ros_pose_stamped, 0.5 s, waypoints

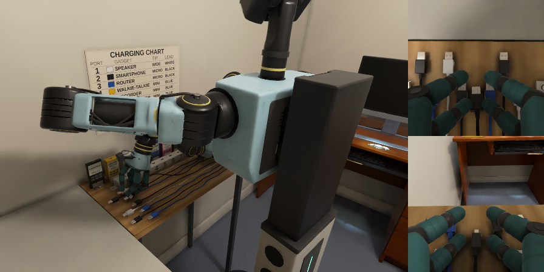R 415 -184 27, 14 -90 -41, -99 -15 -1, 22, tips 19 -19 131, 19 19 131, -19 20 129, -19 -20 132. L 346 281 52, -6 42 -91, 99 14 0, 17, tips 19 17 131, 19 -16 131, -19 -12 130, -19 15 131. Base. Camera -322 557 579, 68 -60 -42, -65 -76 5
right_pose: {position: {x: 0.4147, y: -0.1844, z: 0.0272}, orientation: {x: 0.634, y: -0.550, z: 0.416, w: 0.352}}
right_gripper: {position: 0.0224}
right_thumb: {thumb_x: 0.0186, thumb_y: -0.0194, thumb_z: 0.1312}
right_index: {index_x: 0.0186, index_y: 0.0192, index_z: 0.1310}
right_middle: {middle_x: -0.0186, middle_y: 0.0201, middle_z: 0.1289}
right_ring: {ring_x: -0.0186, ring_y: -0.0203, ring_z: 0.1318}
left_pose: {position: {x: 0.3456, y: 0.2812, z: 0.0518}, orientation: {x: -0.640, y: -0.737, z: -0.140, w: 0.164}}
left_gripper: {position: 0.0165}
left_thumb: {thumb_x: 0.0186, thumb_y: 0.0166, thumb_z: 0.1311}
left_index: {index_x: 0.0186, index_y: -0.0162, index_z: 0.1313}
left_middle: {middle_x: -0.0186, middle_y: -0.0120, middle_z: 0.1301}
left_ring: {ring_x: -0.0186, ring_y: 0.0151, ring_z: 0.1311}
base: {forward: 0.0000, left: 0.0000, turn_left: 0.000}

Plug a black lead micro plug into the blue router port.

right_pose: {position: {x: 0.4138, y: -0.1827, z: 0.0414}, orientation: {x: 0.620, y: -0.565, z: 0.404, w: 0.364}}
right_gripper: {position: 0.0223}
right_index: {index_x: 0.0186, index_y: 0.0193, index_z: 0.1309}
right_middle: {middle_x: -0.0186, middle_y: 0.0197, middle_z: 0.1293}
right_ring: {ring_x: -0.0186, ring_y: -0.0191, ring_z: 0.1291}
left_pose: {position: {x: 0.3456, y: 0.2811, z: 0.0519}, orientation: {x: -0.640, y: -0.737, z: -0.140, w: 0.164}}
left_gripper: {position: 0.0167}
left_thumb: {thumb_x: 0.0186, thumb_y: 0.0159, thumb_z: 0.1312}
left_index: {index_x: 0.0186, index_y: -0.0165, index_z: 0.1314}
left_middle: {middle_x: -0.0186, middle_y: 0.0002, middle_z: 0.1245}
left_ring: {ring_x: -0.0186, ring_y: 0.0020, ring_z: 0.1259}
base: {forward: 0.0000, left: -0.0001, turn_left: 0.000}
